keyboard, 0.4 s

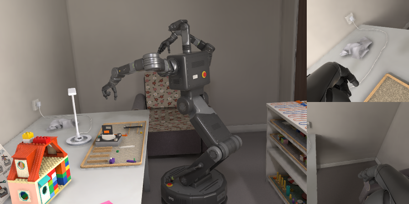R 76 217 2636, -26 91 -32, -78 0 63, 96, tips 15 -12 123, 21 106 124, 4 106 125, -13 107 122, -28 104 102. L -322 451 1992, 4 98 20, 91 4 -41, 35, tips 15 -13 124, 15 -81 125, 7 -44 74, -10 -40 66, -22 -39 60. Base. Camera 696, -2 24 97, 100 7 0

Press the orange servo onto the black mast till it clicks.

L> d1 r20 s15 k2 q9 l13 x1
